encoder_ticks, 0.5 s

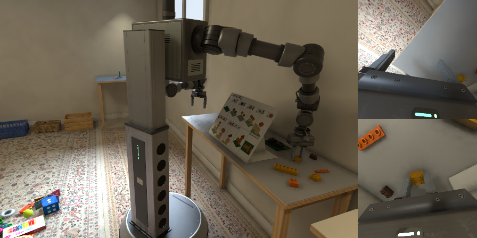R joints 66 71 -122 81 -35 0 63, 334 -610 20, 0 0 -100, -64 77 0, 30. L joints 30 -4 -6 73 -1 -103 8, 589 194 88, 0 0 -100, 0 -100 0, 110. Torso joints 820. Base. Camera -809 -823 551, 71 62 -32, 66 -75 1
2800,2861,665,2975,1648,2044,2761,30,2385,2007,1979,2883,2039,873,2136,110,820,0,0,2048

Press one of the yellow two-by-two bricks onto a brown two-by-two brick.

2878,2853,694,3056,1541,1997,2740,21,2386,2007,1980,2881,2039,874,2136,110,820,0,0,2048
